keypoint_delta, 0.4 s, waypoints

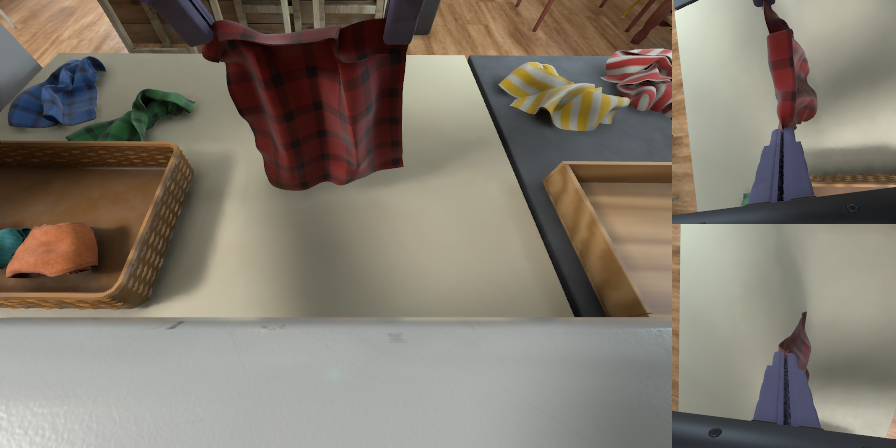R 54 110 264, 0 95 31, -1 31 -95, 2. L -122 111 264, 26 92 30, 0 31 -95, 2. Base. Head 0 60. Camera 1145, 0 87 50, 100 0 0

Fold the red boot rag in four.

R502502503500502494500498502 L498502503500498502500502494 B500500500
